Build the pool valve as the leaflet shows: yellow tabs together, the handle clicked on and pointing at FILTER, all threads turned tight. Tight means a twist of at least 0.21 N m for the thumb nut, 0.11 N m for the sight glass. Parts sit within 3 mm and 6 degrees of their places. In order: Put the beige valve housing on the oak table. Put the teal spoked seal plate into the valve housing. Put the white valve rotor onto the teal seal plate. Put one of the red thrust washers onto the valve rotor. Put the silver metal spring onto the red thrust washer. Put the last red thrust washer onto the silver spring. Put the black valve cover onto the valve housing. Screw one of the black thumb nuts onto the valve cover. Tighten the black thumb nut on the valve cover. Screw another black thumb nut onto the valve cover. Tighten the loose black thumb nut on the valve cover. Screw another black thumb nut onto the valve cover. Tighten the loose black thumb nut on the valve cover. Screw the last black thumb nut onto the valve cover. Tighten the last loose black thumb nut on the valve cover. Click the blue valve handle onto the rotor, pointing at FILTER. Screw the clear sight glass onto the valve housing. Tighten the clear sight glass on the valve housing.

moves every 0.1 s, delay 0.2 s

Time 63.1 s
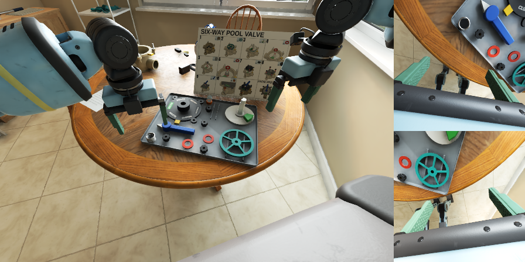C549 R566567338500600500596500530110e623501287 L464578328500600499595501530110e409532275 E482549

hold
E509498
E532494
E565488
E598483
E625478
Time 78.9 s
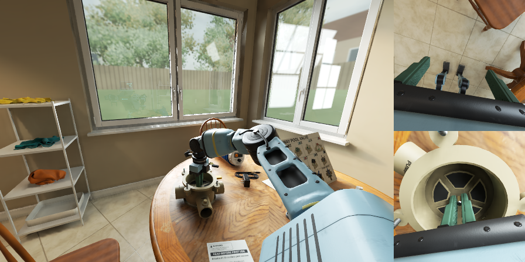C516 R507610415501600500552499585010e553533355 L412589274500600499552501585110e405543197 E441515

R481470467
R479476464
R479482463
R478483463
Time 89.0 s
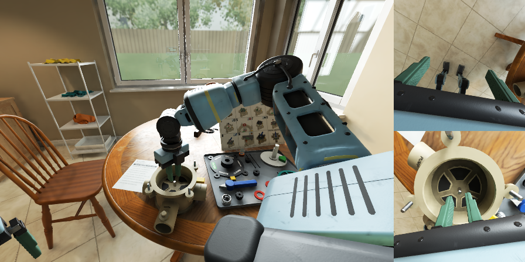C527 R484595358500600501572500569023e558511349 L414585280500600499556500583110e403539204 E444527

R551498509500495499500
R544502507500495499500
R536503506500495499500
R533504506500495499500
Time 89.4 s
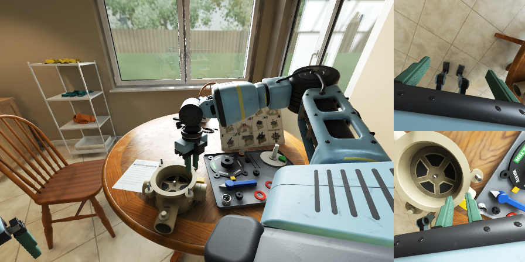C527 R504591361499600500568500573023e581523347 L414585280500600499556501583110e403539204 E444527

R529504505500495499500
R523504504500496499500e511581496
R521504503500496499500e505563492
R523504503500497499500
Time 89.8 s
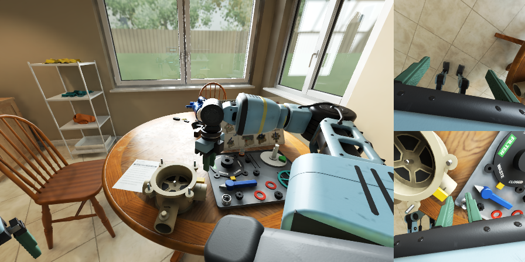C527 R517592363499600500562501578023e591553345 L414585280500600499557501583110e403539204 E444527

R523503503500497499500
R528504505500495499500e511524486
R535506507500493499500e519515482
R542507507500491499500e526508478
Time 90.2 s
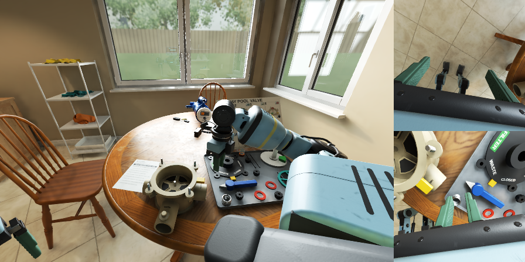C527 R526593364499600500558501581023e594569340 L414585280500600499556500583110e403539204 E444527

R548506508501490499500e529505474
R551507509501489499500e529505472
R552509509500489499500e528502471
R553510509500490499500e529495470
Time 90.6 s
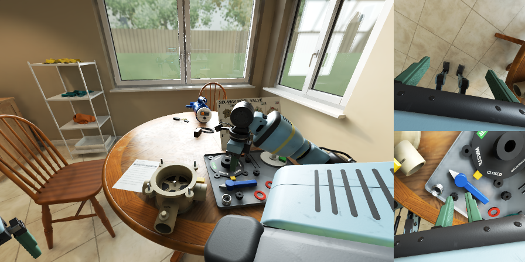C527 R547596368499600500544500590023e606573329 L414585280500600499556500583110e403539204 E444527

R553509509500490499500e529488470
R552510509500490499500e527484471
R551510509501491499500e524479473
R551511509501493499500e522476474
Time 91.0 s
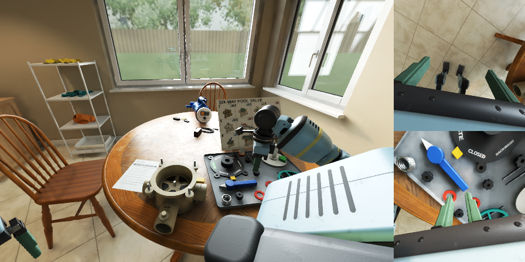C527 R567600371499600500532501595023e618569316 L414585280500600499556500583110e403539204 E444527

R551512509500495500500e517481477
R548514508500496500500e511492481
R539515507501497500500
R528515505
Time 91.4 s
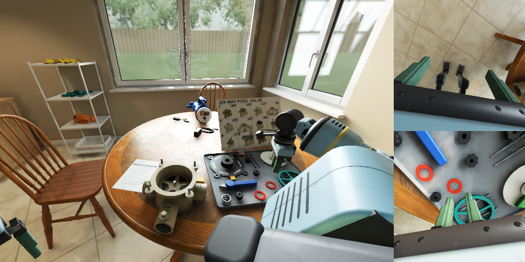C527 R589605374499600500523500597023e625562306 L414585280500600499556500583110e403539204 E444527

R514509502
R504503500500500499500
R500500500
hold
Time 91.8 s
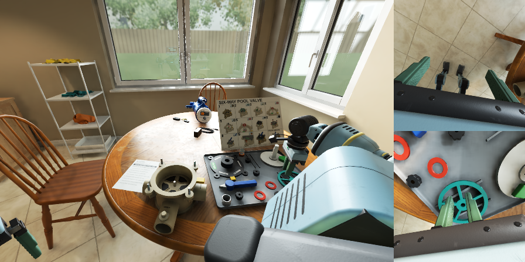C527 R599610376500600500520500598023e626563304 L414585280500600499556501583110e403539204 E444527

R500503500
R501512500
R502521499500499500500
R502525499
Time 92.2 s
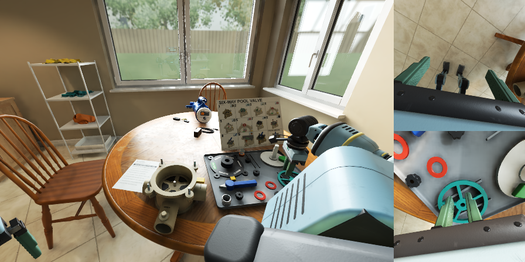C527 R599611376500600500520500598023e626563304 L414585280500600499556501583110e403539204 E444527

R501522500
R501512500
hold
hold
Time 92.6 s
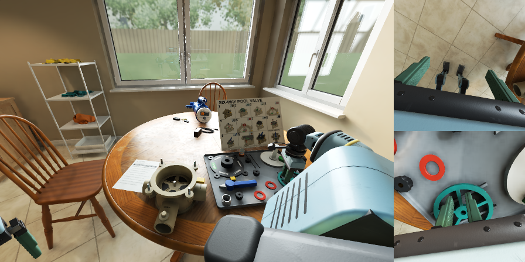C527 R599620376500600500519500598023e625565303 L414585280500600499556501583110e403539204 E444527

R500500500500500500476
hold
hold
hold
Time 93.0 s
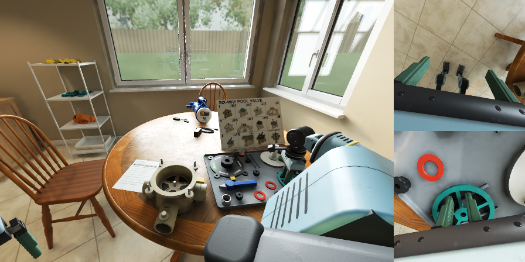C527 R600620376500600500519500598011e625566303 L414585280500600499556501583110e403539204 E444527

hold
R498492500
R496481500
R485474498
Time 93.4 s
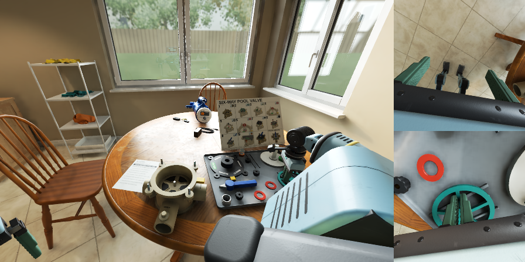C527 R599619376500600500519500598006e625565303 L414585280500600499556501583110e403539204 E444527

R469473496
R457475495499501500500
R452478495499502500500
R450481494500502500500
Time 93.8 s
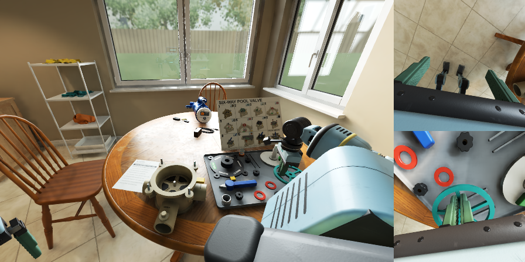C527 R588608375500600500520500598006e624563307 L414585280500600499556501583110e403539204 E444527

R450483494500503500500e488491525
R450484494500503501500
R450484495500503501500
R450484495500504500500
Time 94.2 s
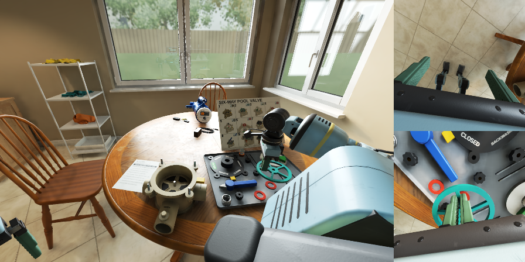C527 R564600372500600500525500597006e619560318 L414585280500600499556501583110e403539204 E444527

R450485494499504500500
R449486494499504500500
R449487494500504501500
R449488494500504501500
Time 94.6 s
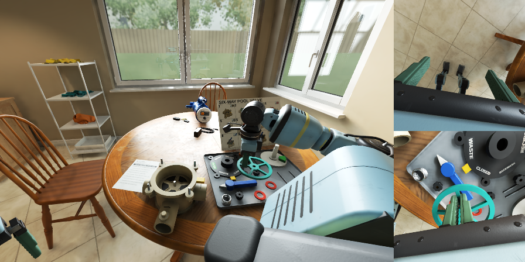C527 R542593370501600500531500595006e609555331 L414585280500600499556501583110e403539204 E444527

R449487494500504500500
R449488494500504500500
R448489494500503501500
R449490495500503501500
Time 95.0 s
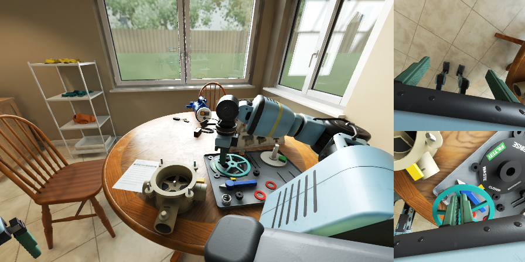C527 R519588367501600500536500593006e594546344 L414585280500600499556501583110e403539204 E444527

R449490494500503500500
R448491494500503500500e454483516
R447493494500503500500e452486513
R448496494
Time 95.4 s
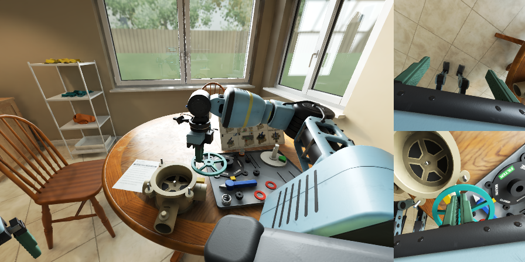C527 R500584365501600500540500592006e575537352 L414585280500600499556501583110e403539204 E444527

R448498494500501501500
R456504495500501501500
R469511496
R484511498
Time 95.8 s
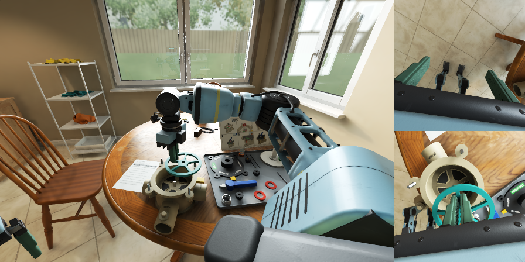C527 R478584363501600500542500591006e555532355 L414585280500600499556501583110e403539204 E444527

R495505500
hold
hold
R500502499
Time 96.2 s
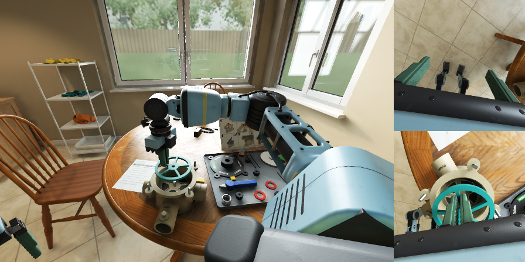C527 R474587362500600500543500590006e551532355 L414585280500600499556501583110e403539204 E444527

R500512499
R500523498501500499500
R500524499e499509501
R500519499e499511502
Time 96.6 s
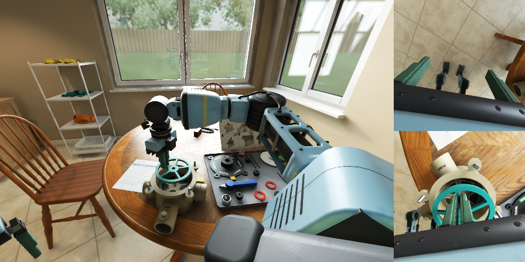C527 R474592362501600500543500590006e551534356 L414585280500600499557501583110e403539204 E444527

R500517500e499509501
R499518500
R501523500
R500520500
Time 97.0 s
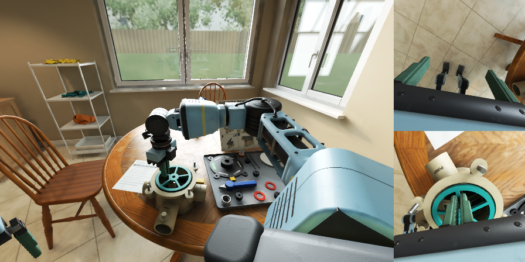C527 R474602362501600501543499591006e550538356 L414586280500600499556501583110e403539204 E444527

R500517500
R500511500
R500506500
hold
